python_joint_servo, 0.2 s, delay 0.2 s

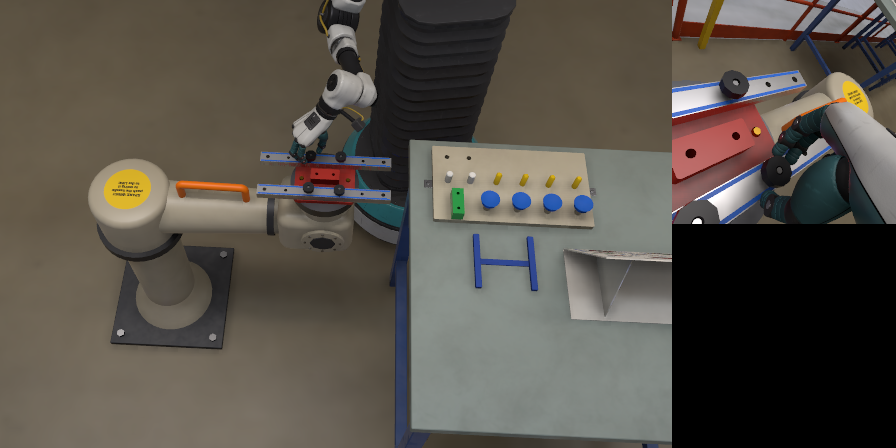R joints -2 24 107 -10 -90 67, 385 -434 912, 0 0 -100, 42 -91 0, 34, tips 16 23 124, 24 71 126, 7 71 125, -10 43 56, -22 41 51. Torso joints 441. Base. Camera 1456 -540 2524, -47 8 -88, 13 99 2
arm.servo_j([-0.033, 0.418, 1.864, -0.180, -1.577, 1.177])
arm.gripper.move(0.034)
arm.move_thumb(0.016, 0.023, 0.124)
arm.move_index(0.024, 0.071, 0.126)
arm.move_middle(0.007, 0.071, 0.125)
arm.move_ring(-0.010, 0.043, 0.056)
arm.move_little(-0.022, 0.041, 0.051)
torso.move(0.441)
base.move(0.000, 0.000, 0.000)

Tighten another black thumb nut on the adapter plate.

arm.servo_j([-0.340, 0.879, 1.985, 0.401, -0.983, 0.718])
arm.move_thumb(0.015, 0.023, 0.124)
arm.move_index(0.024, 0.072, 0.126)
arm.move_middle(0.007, 0.070, 0.125)
arm.move_ring(-0.010, 0.042, 0.061)
arm.move_little(-0.021, 0.039, 0.057)
